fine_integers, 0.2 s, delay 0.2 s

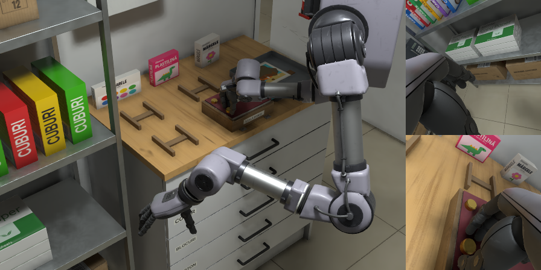R 361 -355 75, -1 0 -100, 57 -82 -1, 30, tips 15 24 124, 23 70 126, 5 69 125, -11 40 64, -27 38 57. L 381 348 179, 0 0 -100, -100 0 0, 96, tips 15 12 123, 26 -105 124, 5 -106 125, -16 -106 122, -40 -102 103. Base. Camera 66 1365 1239, 18 -79 -59, -98 -22 0
36116,-35476,7541,-29912,-9436,83,3019,1501,2433,12434,2252,6988,12574,500,6916,12529,-1134,4008,6421,-2726,3839,5688,38104,34783,17908,22201,-22205,-7,9600,1503,1197,12309,2592,-10542,12444,500,-10619,12530,-1612,-10633,12168,-3972,-10202,10318,0,0,0

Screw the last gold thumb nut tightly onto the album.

36150,-35609,7657,-22770,-21599,-58,2947,1498,2456,12435,2211,6955,12578,500,6897,12523,-1150,4013,6531,-2732,3761,5912,38119,34754,17903,22213,-22211,-2,9600,1500,1194,12310,2592,-10540,12445,500,-10616,12531,-1611,-10633,12168,-3972,-10201,10319,2,-2,-1
